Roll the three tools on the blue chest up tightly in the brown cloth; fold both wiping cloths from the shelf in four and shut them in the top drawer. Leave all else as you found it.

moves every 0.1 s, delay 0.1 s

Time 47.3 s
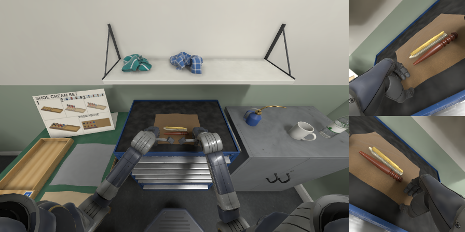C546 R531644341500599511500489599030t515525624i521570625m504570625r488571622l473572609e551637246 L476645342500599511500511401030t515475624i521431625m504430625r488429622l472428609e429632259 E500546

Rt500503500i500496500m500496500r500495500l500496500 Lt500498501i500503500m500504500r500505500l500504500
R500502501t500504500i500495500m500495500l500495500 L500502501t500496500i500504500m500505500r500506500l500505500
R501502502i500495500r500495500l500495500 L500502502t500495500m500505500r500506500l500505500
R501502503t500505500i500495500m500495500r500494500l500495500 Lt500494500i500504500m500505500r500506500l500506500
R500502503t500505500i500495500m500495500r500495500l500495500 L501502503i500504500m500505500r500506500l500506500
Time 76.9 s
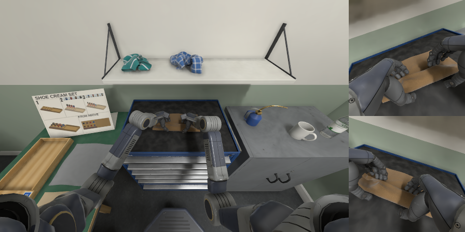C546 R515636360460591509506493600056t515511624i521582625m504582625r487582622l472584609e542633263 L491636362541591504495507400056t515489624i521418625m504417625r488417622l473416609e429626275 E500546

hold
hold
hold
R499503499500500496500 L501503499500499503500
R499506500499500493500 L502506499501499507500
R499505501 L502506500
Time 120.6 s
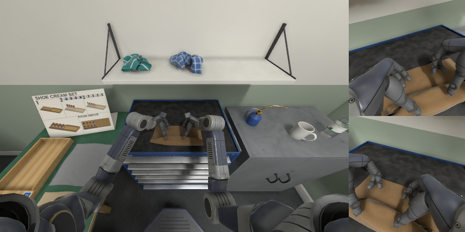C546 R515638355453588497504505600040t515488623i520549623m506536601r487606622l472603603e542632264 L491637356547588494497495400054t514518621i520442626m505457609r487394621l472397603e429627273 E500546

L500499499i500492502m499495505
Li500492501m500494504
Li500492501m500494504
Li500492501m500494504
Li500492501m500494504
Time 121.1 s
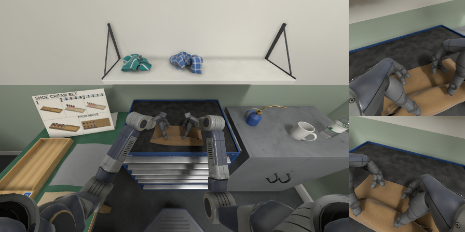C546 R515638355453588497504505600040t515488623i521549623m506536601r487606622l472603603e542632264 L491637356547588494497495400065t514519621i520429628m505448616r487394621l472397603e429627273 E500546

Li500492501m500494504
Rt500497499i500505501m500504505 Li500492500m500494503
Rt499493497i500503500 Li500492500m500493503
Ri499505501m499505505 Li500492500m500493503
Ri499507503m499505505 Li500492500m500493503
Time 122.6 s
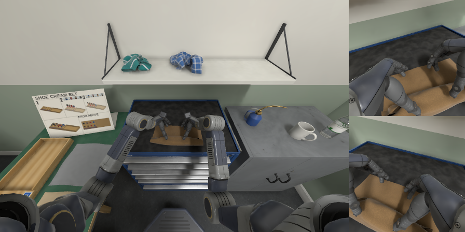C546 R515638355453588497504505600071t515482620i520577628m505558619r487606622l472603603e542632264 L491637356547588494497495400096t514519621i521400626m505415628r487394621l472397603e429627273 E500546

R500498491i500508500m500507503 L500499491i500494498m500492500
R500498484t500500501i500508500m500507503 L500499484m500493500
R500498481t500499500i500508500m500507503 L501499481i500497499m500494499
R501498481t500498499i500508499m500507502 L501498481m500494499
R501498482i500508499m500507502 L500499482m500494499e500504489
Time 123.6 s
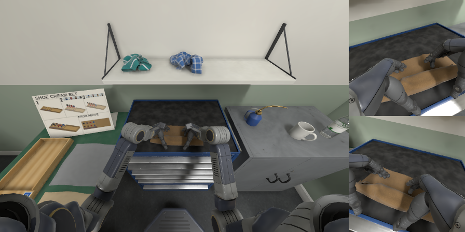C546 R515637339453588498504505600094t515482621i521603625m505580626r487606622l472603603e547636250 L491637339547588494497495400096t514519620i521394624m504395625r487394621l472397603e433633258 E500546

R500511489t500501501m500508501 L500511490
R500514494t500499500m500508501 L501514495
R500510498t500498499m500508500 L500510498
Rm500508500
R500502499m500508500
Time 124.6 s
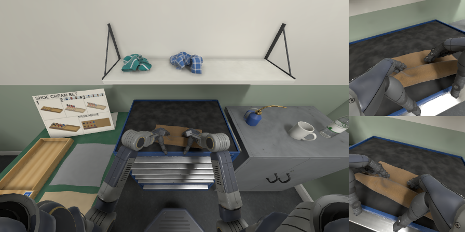C546 R515642337453588498504504600096t515482621i521604625m504604626r487605622l472603603e550637246 L491642337547588495497496400096t514519620i521394624m504393625r488395621l472397603e436635253 E500546

R500502507 L500501503
R500502508t500501501 L501501503
R500502507t500502501 L501500503
R500501507 L500500503
R501501507t500499499 L500501503
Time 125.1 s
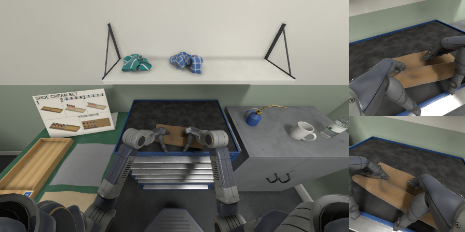C546 R515642341453588498504504600096t514483621i521604625m504606625r488605622l472603603e548636250 L491642339547588494497496400096t514519620i521394624m504393625r488396622l472397603e435635255 E500546

R501502507t500498499 L500501503
R501502507t500499500 L500501503
R500502507t500502501 L500501504
R500502507t500501501 L500501504
R501502507t500499500 L500501503
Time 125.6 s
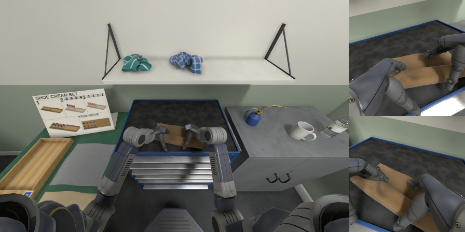C546 R515642345453588498504504600096t514483621i521604625m504606625r488605622l472603603e547636253 L491642341547588495497496400096t514519620i521394624m504393625r488396622l472397603e434634257 E500546

hold
hold
L500500500
hold
R500501500
R500498498 L499501499499501500500
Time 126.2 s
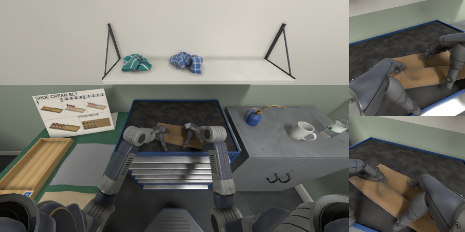C546 R515642346453588498504504600096t514481621i521604625m504606625r488605623l472603603e546636254 L491642341547588494497496400096t514519620i521394624m504393625r488396622l472397603e434634257 E500546

R500495495499501500500 L499501499499503500500
R500495493499503500500 L499501499500504500500
R499497492500504500500 L498501498500503500500
R498499492500504500500 L498500498499503500500
R497499492500504500500 L498500499499504500500
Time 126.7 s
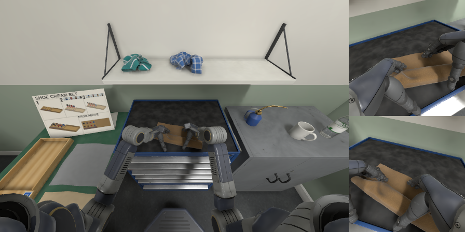C546 R515640343453588500508505600096t514481621i521604625m504606625r487606622l472603603e547636251 L491642341546588492491496400096t514519620i521394624m504393625r488395621l472397603e433634257 E500546

R497500491500504500500 L498501499499504499500
R497499491500504501500 L498501498499503499500
R497499491500505500500 L499501498500503500500
R497499491500504500500 L499501498500503500500
R498500492500504500500 L498500498499503500500
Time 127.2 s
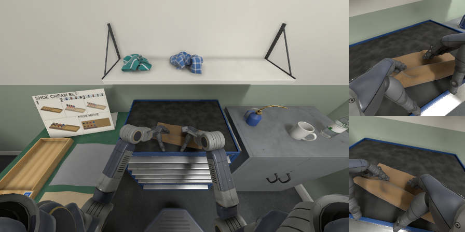C546 R513640338453588503517505598096t514481621i521604625m504606625r487606622l472603603e549637246 L490642340546588489485496401096t514519620i521394624m504393625r488395621l472397603e432633258 E500546

R499500492500504500500 L498500499499504500500
R499504492500503500500 L499501499499504500500
R500507493 L499500498499503500500
R500504496
Rr499500500 L500501499
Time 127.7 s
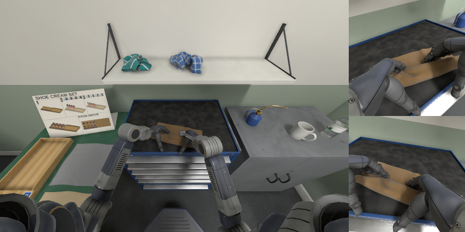C546 R512642335453588506522505597096t514481621i521604625m504606625r487607622l472603603e552637242 L489642340545588486479495402096t514519620i521394624m504393625r488394621l472397603e431633259 E500546

L500501499500500500500
hold
L500500499
L501497500
L501495502
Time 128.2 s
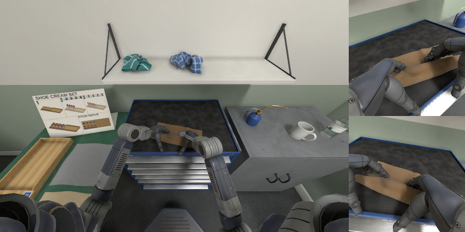C546 R512642335453588506522504598096t514481621i521604625m504606625r487607622l472603603e552637242 L489642340545588486479495402096t514519620i521394624m504393625r488394621l472397603e431633259 E500546

L501496504
L502497505
L502499505
L501502504
L501503502
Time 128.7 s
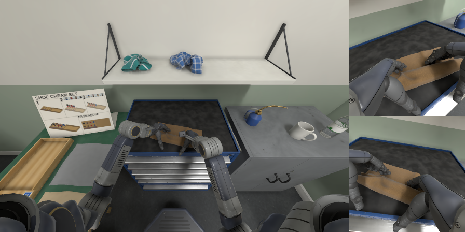C546 R512642335453588506522504598096t514481621i521604625m504606625r487607622l472603603e552637242 L489641343545588485479495402096t514519620i521394624m504393625r487395621l472397603e430632263 E500546

L500504500
hold
hold
hold
Li500498499m500506501
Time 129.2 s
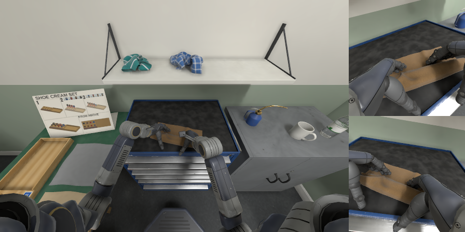C546 R512642335453588506522504598096t514481621i521604625m504606625r487607622l472603603e552637242 L489642343545588486479495402096t514519620i521394624m504393625r488394621l472397603e430632262 E500546

Li501503501m500508501
Li502508502m500508501
Li504508502m498506501
Li503508502m499508500
Li501508501m499507500
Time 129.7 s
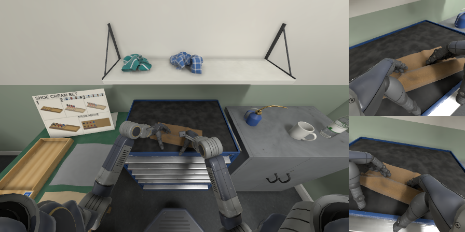C546 R512642335453588506522504598096t514481621i521604625m504606625r487607622l472603603e552637242 L489642343545588486479495402096t514519620i525402626m502404626r488394621l472397603e430632262 E500546

Li500508501m500507500
Li499508501m500505501
Li499508501m500505501
Li499508501m500505501
Li500508500m500506500
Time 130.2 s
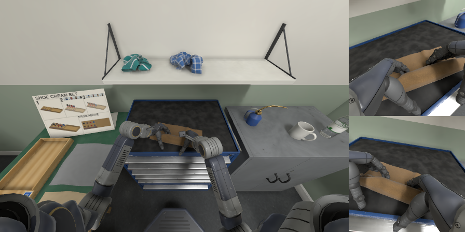C546 R512642335453588506522504598096t514481621i521604625m504606625r487607622l472603603e552637242 L489642343545588486479495402089t514519621i524415628m502413627r488394621l472397603e430632262 E500546

Li500508500m500506500
Li499508500m500506500
Li499508499m500506500
Li499508499m501506500
Li499508499m501506500
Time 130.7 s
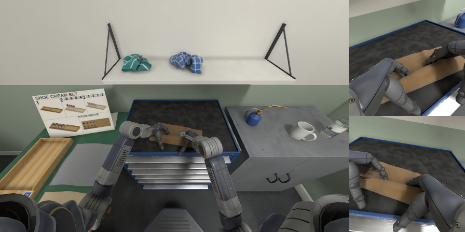C546 R512642335453588506522504598096t514481621i521604625m504606625r487607622l472603603e552637242 L489642343545588486479495402079t514519621i523427627m503422627r488394621l472397603e430632262 E500546

Li500506499m501506500
Ri501503499m500492501 Li500506499m500506499
Ri501497501 Li500506499m500506499
Ri502492502m499492501 Lm500506499
Ri502492503m499493501 Li499505499m500505499
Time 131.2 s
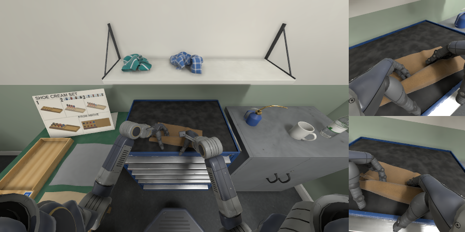C546 R512642335453588506522504598096t514481621i522602626m504599626r487607622l472603603e552637242 L489642343545588486479495402069t514519621i522437626m503431626r488394621l472397603e430632262 E500546

Ri501492502m499493501 Li499505499m500505499
Ri500492502m499493501 Li499505499m500505499
Ri500492501m500493500 Li500505499m500505499
Ri500492501m500493500 Li500505499m500505499
Ri500492501m500494500 Li500505499m501505499
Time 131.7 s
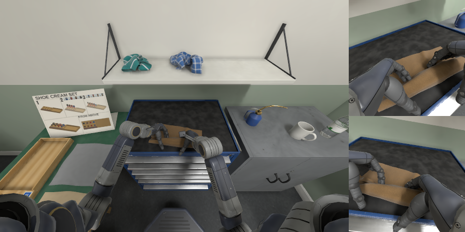C546 R512642335453588506522504598093t514481621i523588628m503589627r487607622l472603603e552637242 L489642343545588486479495402062t514519621i522444624m503438625r488394621l472397603e430632262 E500546

Ri499492501m500494501 Li499505499m501505499
Ri499492500m500495500 Li499505499m501505499
Ri499492500m500494500 Lm500505499
Ri500492500m500494500 Li500502499m500505498
Ri500492500m500495500 Lm500505498
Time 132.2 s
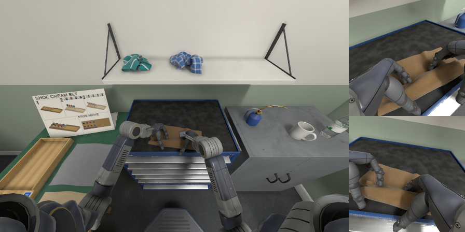C546 R512642335453588506522504598083t514481621i522578629m503581627r487607622l472603603e552637242 L489642343545588486479495402056t514519621i521450623m504445623r488394621l472397603e430632262 E500546

Ri499492499m500495500 Lm500505499
Ri499492499m501495500 Lm500503499
Ri499492499m501495500
Ri500493499m500495500
Rm500494500
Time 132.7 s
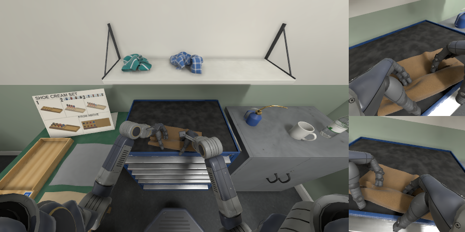C546 R512642335453588506522504598074t514482621i521567628m504573627r487607622l472603603e552637242 L489642343545588486479495402053t514519621i521451623m504450622r488394621l472397603e430632262 E500546

Rm500494499
Ri500497499m500494499
Rm500494499
Ri500497499m500494499
Ri499497499m501494499
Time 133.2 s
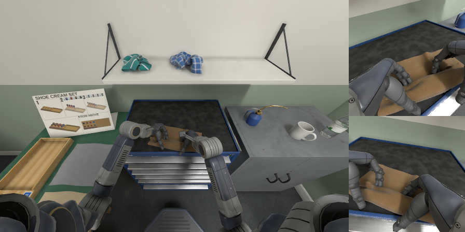C546 R512642335453588506522504598067t515482621i522563627m503564626r487607622l472603603e552637242 L489642343545588486479495402053t514519621i521451623m504450622r488394621l472397603e430632262 E500546

Ri499497499
Ri500497499
Ri500498499m500498499
hold
hold
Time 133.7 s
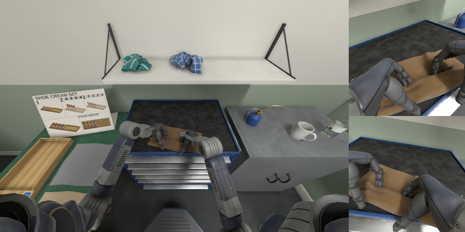C546 R512642335453588506522504598064t515482621i521560626m504560626r487607622l472603603e552637242 L489642343545588486479495402053t514519621i521451623m504450622r488394621l472397603e430632262 E500546

hold
R502488502 L502490502
R505474505 L502480504e489490519
R511469505 L500475501
R517473503 L499475496
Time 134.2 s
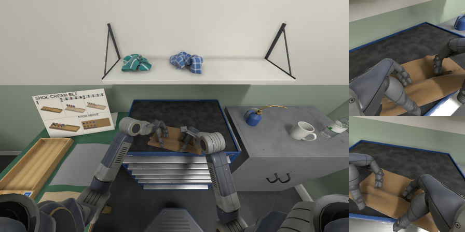C546 R515633336453588506522505597063t515482621i521560625m504560625r486607622l472603603e548636248 L489635344545588486479495402053t514519621i521451623m504450622r487395621l472397603e427629267 E500546

R521480503499496498500 L501476491504500502500
R522486505499493495500e487495524 L502479488508499505500
R523491509498492494500 L504483484510499507500
R522493511498491494500 L505486480512499507500
R523494513498491494500 L506488477512499507500
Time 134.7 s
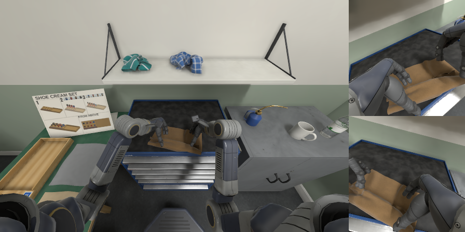C546 R527626341460592498510506599063t515482621i521560625m504560625r486607622l472603603e543633262 L490625337537593500480508402053t514519621i521451623m504450622r487395621l472397603e428630265 E500546

R524494515498491493500 L507488475511499507500
R525495517499491493500 L507490474511499507500
R525496519499491494500 L507493474511499507500
R525496520499491494500 L507494474511499507500
R524496520499492494500 L507495474511499507500
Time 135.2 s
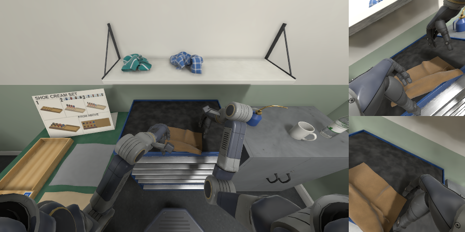C546 R541624351473596489493509599063t515482621i521560625m504560625r486607622l472603603e544627278 L493620325524595522480527406053t514519621i521451623m504450622r487395621l472397603e436635252 E500546

R521497518499494495500 L507498477510498506500
R518498515499495496500 L506498481509498504500
R517499514499495496500 L505498481509498504500
R519499518499494496500 L504500478510497505500
R520499520500494496500 L504502476511497505500
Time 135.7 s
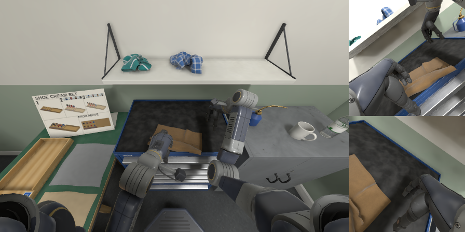C546 R553623361483597483482513597063t515482621i521560625m504560625r486607622l472603603e549619290 L496618314514591540481542411053t514519621i521451623m504450622r487395621l472397603e458631215 E500546

R512499512500497497500 L502503483507498504500
R503499503
hold
hold
hold
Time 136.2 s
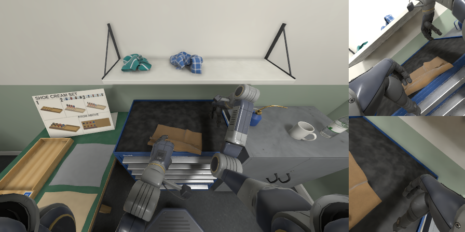C546 R556623364486597483480514597063t515482621i521560625m504560625r486607622l472603603e551617292 L497619310510588546481547414053t514519621i521451623m504450622r487395621l472397603e458626203 E500546

hold
L500499498
R499499498
hold
R499499499
hold
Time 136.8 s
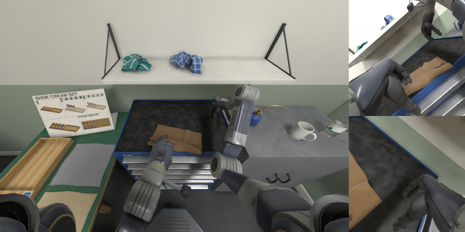C546 R556623364486597483480514597063t515482621i521560625m504560625r486607622l472603603e550617292 L497619310510588546481547414053t514519621i521451623m504450622r487395621l472397603e458626203 E500546

hold
Lt505497501i500495502m500499501
Lt532478504i502471505m499484507r500497499l499498499
Lt557446493i504436497m499448509r499488496l497496498
Lt556417473i505420478m500418494r497472486l493489492
Lt520405455i504437471m501422479r497471484l490484486
Lt486426459m501452476r497474481l491485485
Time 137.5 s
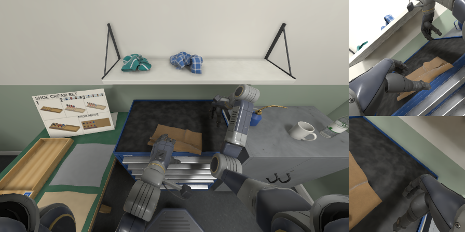C546 R556623364486597483480514597063t515482621i521560625m504560625r486607622l472603603e550617292 L497619310510588546481547414059t579455607i525378615m503384628r485375613l468391599e458626203 E500546

Lm501480485r498488490
Lt483485492i500496496m500492492r499493493
Lt493495498i500498497m500494493
Lt515511504i500498497m500497496l499498498
Lt515510503i500498497m500497497
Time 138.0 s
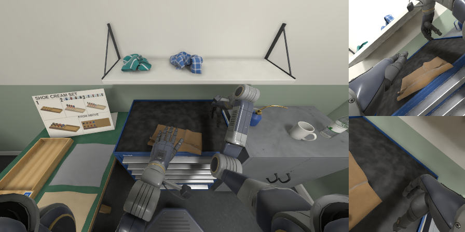C546 R556623364486597483480514597063t515482621i521560625m504560625r486607622l472603603e550617292 L497619310510588546481547414029t557397575i527358599m504348604r483355598l461379588e458626203 E500546

Lt515508498i500498497
Lt515508495l500498498
Lt514507493
Lt513508495i500498497l500498498
Lt512509495m500500499l499498498
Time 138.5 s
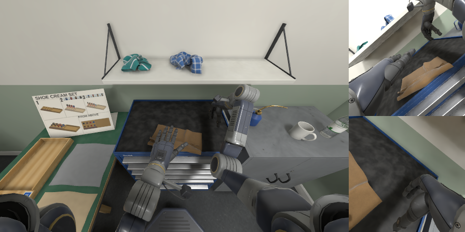C546 R556623364486597483480514597063t515482621i521560625m504560625r486607622l472603603e550617292 L497619310510588546481547414044t583411572i526359600m504346602r483355598l461377586e458626203 E500546

Lt513512497
Lt513513496i501498497m501500500l499498498
Lt512513495m500500501
Lt511513494m500500501
Lt511514494i500498497l500501501
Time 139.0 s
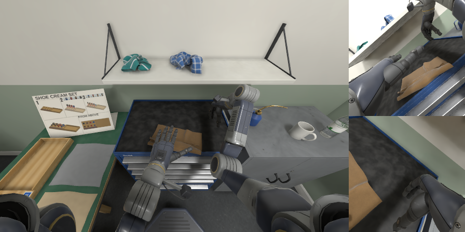C546 R556623364486597483480514597063t515482621i521560625m504560625r486607622l472603603e550617292 L497619310510588546481547414060t601428565i527360601m505346602r483355598l459375583e458626203 E500546

Lt510515494m500498497
Lt509515493l501502502
Lt507515493i500498497
L499500499t507515493l500501501
Lt506517493
